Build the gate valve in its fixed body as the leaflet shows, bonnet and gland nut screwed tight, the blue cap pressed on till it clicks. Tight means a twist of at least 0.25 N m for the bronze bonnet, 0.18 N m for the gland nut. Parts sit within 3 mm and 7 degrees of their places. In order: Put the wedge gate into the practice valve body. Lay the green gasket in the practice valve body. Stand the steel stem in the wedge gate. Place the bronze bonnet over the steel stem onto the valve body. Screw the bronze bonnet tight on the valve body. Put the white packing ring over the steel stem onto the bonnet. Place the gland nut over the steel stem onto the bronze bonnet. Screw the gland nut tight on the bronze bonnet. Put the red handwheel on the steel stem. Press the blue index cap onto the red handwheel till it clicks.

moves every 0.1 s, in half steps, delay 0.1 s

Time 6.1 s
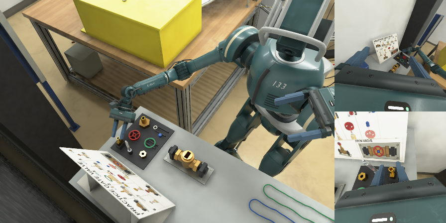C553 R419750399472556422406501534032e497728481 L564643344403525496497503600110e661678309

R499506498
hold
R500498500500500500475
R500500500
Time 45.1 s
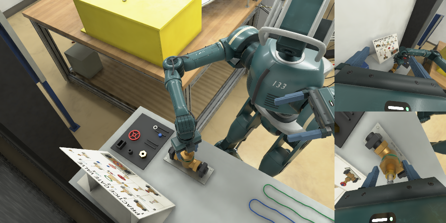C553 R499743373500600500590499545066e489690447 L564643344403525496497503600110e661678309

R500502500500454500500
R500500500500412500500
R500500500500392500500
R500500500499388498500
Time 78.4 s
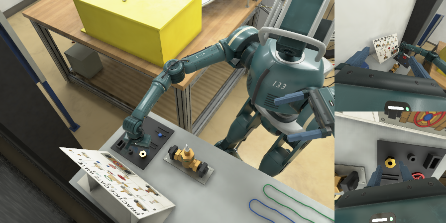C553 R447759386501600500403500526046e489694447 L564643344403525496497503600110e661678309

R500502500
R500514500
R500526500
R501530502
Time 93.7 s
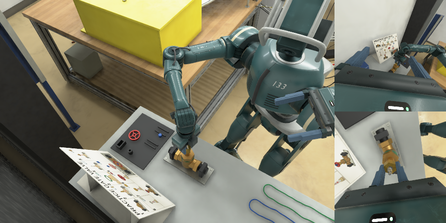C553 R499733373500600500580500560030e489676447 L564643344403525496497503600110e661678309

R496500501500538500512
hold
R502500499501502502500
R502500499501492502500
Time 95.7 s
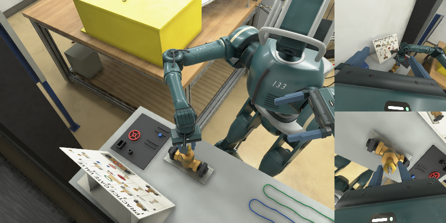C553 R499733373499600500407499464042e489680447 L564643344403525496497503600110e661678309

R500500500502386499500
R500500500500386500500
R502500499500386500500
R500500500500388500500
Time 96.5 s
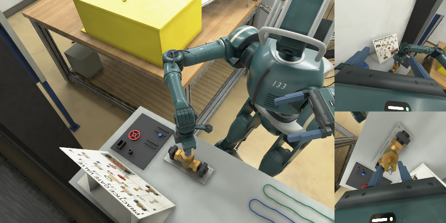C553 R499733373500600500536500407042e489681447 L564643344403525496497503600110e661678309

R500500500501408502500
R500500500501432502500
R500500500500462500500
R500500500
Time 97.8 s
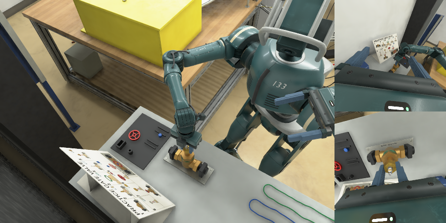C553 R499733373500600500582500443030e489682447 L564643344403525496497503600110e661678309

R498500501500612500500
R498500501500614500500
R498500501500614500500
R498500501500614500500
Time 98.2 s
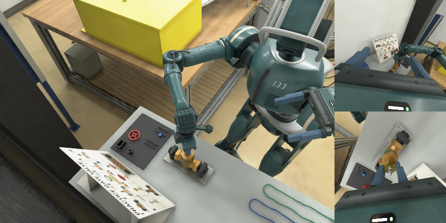C553 R499733373499600500514500401030e489681447 L564643344403525496497503600110e661678309

R498500501500614500500
R498500501499614498500e500490504
R498500501499614498500
R498500501500614500500
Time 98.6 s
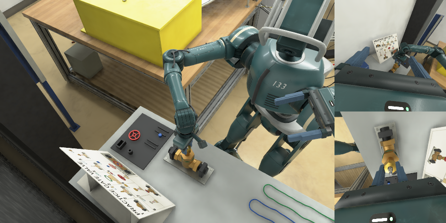C553 R499733373500600501428500430030e489680447 L564643344403525496497503600110e661678309

R497500499498614501500
R497500499498612501500
R497500499498612501500
R497500499498614501500
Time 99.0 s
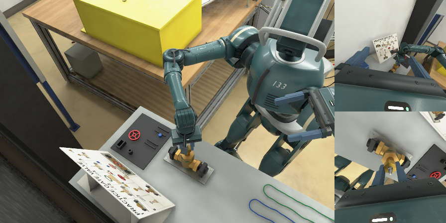C553 R499733373500600501400500496030e489679447 L564643344403525496497503600110e661678309

R497500499498614501500
R497500499498614501500
R497500499498614501500
R497500499498614501500
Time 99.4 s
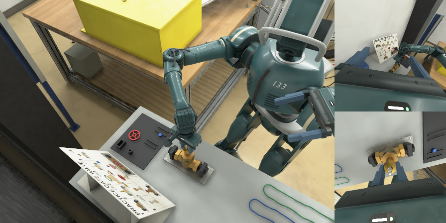C553 R499733373500600500438500578030e489678447 L564643344403525496497503600110e661678309

R496500500498614501500
R496500500498614501500
R496500500501614502500
R496500500501614502500
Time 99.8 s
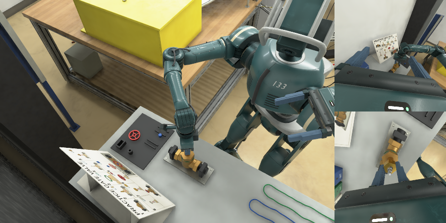C553 R499733373500600500516500599030e489678447 L564643344403525496497503600110e661678309

R496500500501614502500
R496500501501610502500
R496500501501592502500e502486499
R496500501501568502514
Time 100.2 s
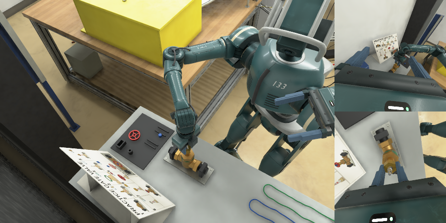C553 R499733373500600500576500565030e489677447 L564643344403525496497503600110e661678309

R496500501501538502512
R498500501500514500500
hold
R502500499500492500500
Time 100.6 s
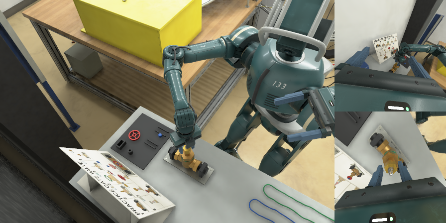C553 R499733373500600500590500544042e489675447 L564643344403525496497503600110e661678309

R500500500500454500500
R500500500500412500500
R500500500500390500500
R500500500500386500500
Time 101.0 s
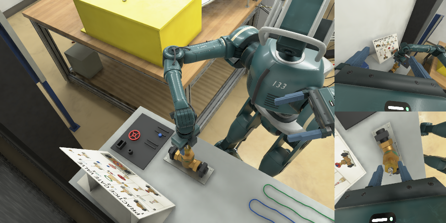C553 R499733373500600500563500578042e489676447 L564643344403525496497503600110e661678309

R500500500501386502500
R500500500501388502500
R500500500500388500500
R500500500500386500500
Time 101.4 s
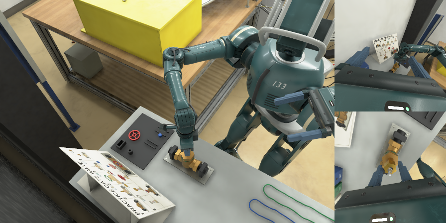C553 R499733373500600500474500597042e489678447 L564643344403525496497503600110e661678309

R500500500500386500500
R500500500500386500500
R500500500500388500500
R500500500500388500500
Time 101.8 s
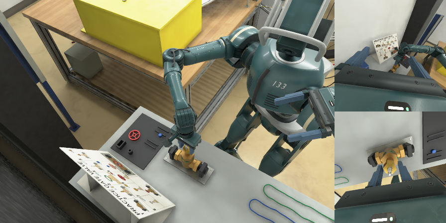C553 R499733373500600500411500546042e489679447 L564643344403525496497503600110e661678309

R500500500500386500500
R500500500500386500500
R500500500500388500500
R500500500501388502500
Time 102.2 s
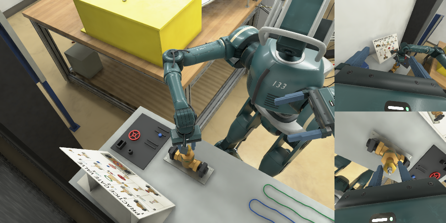C553 R499733373500600500403500474042e489680447 L564643344403525496497503600110e661678309

R500500500501386502500
R500500500500386500500
R500500500500388500500
R500500500500388500500
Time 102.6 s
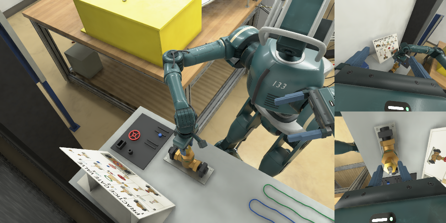C553 R499733373500600500463500407042e489681447 L564643344403525496497503600110e661678309

R500500500502386499500
R500500500502386499500
R500500500500386500500e500498500
R500500500500390500500
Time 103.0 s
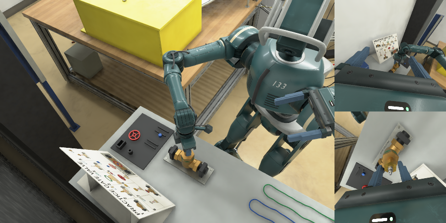C553 R499733373500600500545500411042e489682447 L564643344403525496497503600110e661678309

R500500500501408502500
R500500500500432500500
R500500500500462500500
hold
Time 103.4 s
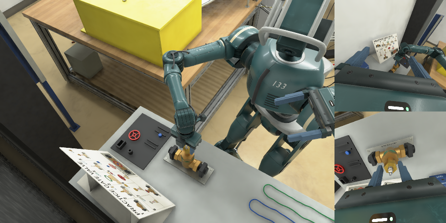C553 R499733373500600500582500443042e489682447 L564643344403525496497503600110e661678309

hold
R500500500500500500478
hold
hold
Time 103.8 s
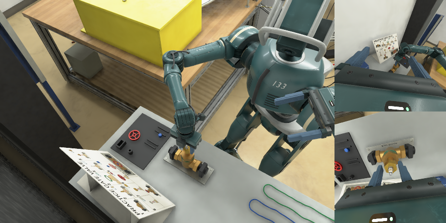C553 R499733373500600500584500445033e489682447 L564643344403525496497503600110e661678309

hold
hold
R498500501
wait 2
R498500501500546500500
R498500501500590500500
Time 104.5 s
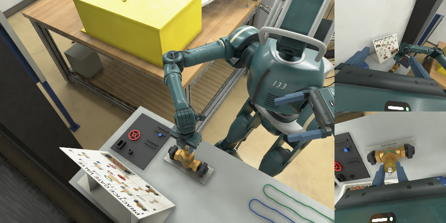C553 R499733373500600500584500445030e489682447 L564643344403525496497503600110e661678309

R498500501500608500500
R498500501500608500500
R498500501500608500500
R498500501500608500500
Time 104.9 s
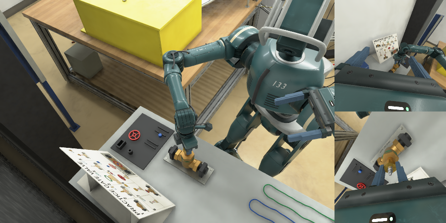C553 R499733373500600500518501402030e489682447 L564643344403525496497503600110e661678309

R498500501500608500500
R498500501500608500500e500490504
R498500501498608501500
R498500501498608501500
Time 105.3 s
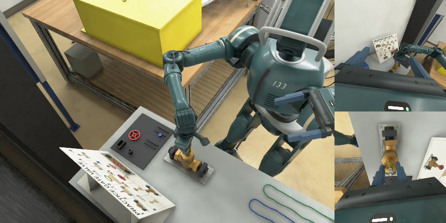C553 R499733373500600501450501413030e489681447 L564643344403525496497503600110e661678309

R497500499498608501500
R497500499498608501500
R497500499498608501500
R497500499498608501500
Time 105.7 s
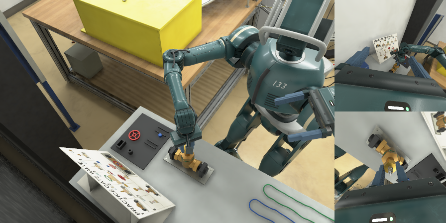C553 R499733373500600501401500484030e489680447 L564643344403525496497503600110e660678309

R497500499498608501500
R497500499498608501500
R497500499498608501500
R497500499498608501500
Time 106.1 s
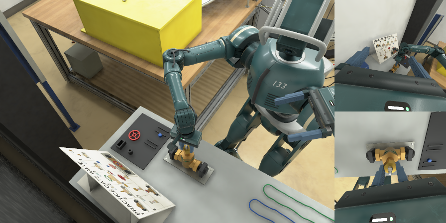C553 R499733373500600500414500551030e489679447 L564643344403525496497503600110e660678309

R496500500500608500500e501488502
R496500500500604500500
R496500500500580500500
R496500500501552502500
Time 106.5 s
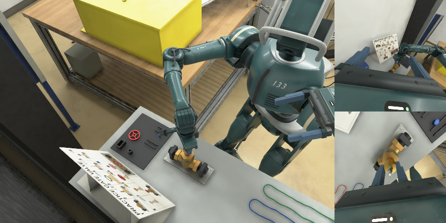C553 R499733373500600500475500597030e489678447 L564643344403525496497503600110e661678309

R496500500501532502500
R496500500501524502500
R496500500501518502500
R496500500500512500500
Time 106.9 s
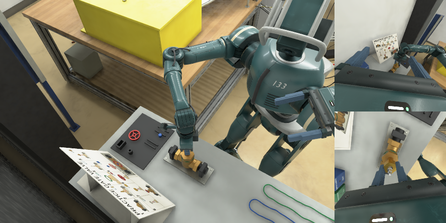C553 R499733373500600500505500600030e489677447 L564643344403525496497503600110e661678309

hold
hold
R500500500500500500500
hold
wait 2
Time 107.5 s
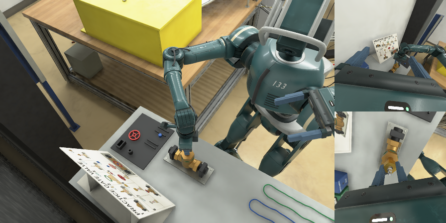C553 R499733373500600500508500600030e489677447 L564643344403525496497503600110e661678309

R500500500500500500515
hold
hold
R500500500
hold
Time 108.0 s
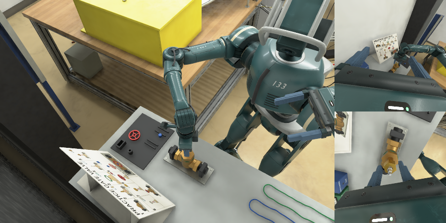C553 R499733373500600500508500600045e489677447 L564643344403525496497503600110e661678309

hold
R493474503496492510500
R481448507492484518527
R466446518490478523500
R452464530489474526500
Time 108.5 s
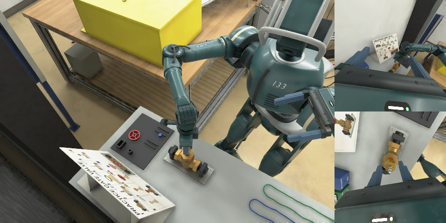C553 R497728373494600497503503600045e489674449 L564643344403525496497503600110e661678309

R435486543489474526500
R424504552489474526500
R422518552489474526500
R425528549491474525500
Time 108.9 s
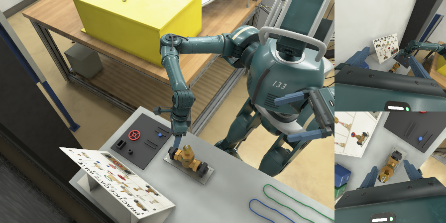C553 R484724382477596486482510598072e486672464 L564643344403525496497503600110e661678309

R430534547491476525500
R432538544489474526500
R432544544489474526500
R432546544489474526500e513528581
